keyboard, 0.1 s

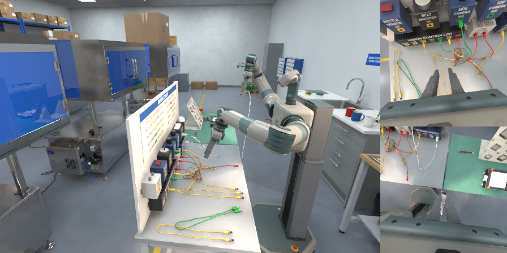R 430 325 1667, -15 99 2, 13 0 99, 15. L 96 565 1051, -34 94 5, 12 -1 99, 30. Base. Camera 1623, 0 35 94, 100 0 0

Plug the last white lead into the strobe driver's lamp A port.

R> x15
